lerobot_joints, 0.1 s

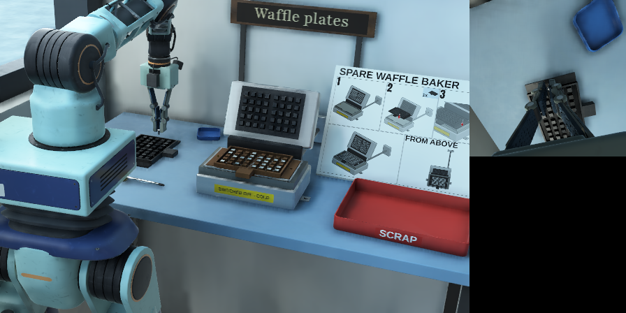R joints 8 77 37 48 -40 64 27, 697 70 46, 0 0 -100, -10 -100 0, 8. Torso joints 431. Base. Camera -1012 -571 713, 90 22 -39, 25 -97 4
{"j1.pos": 8.1, "j2.pos": 77.5, "j3.pos": 36.5, "j4.pos": 48.3, "j5.pos": -40.1, "j6.pos": 63.9, "j7.pos": 27.1, "grip.pos": 6, "t1.pos": 431.0, "forward.pos": 0.0, "left.pos": 0.0, "turn_left.pos": 0.0}

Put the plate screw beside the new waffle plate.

{"j1.pos": 8.3, "j2.pos": 77.6, "j3.pos": 36.5, "j4.pos": 48.1, "j5.pos": -40.0, "j6.pos": 64.0, "j7.pos": 26.9, "grip.pos": 0, "t1.pos": 431.0, "forward.pos": 0.0, "left.pos": 0.0, "turn_left.pos": 0.0}
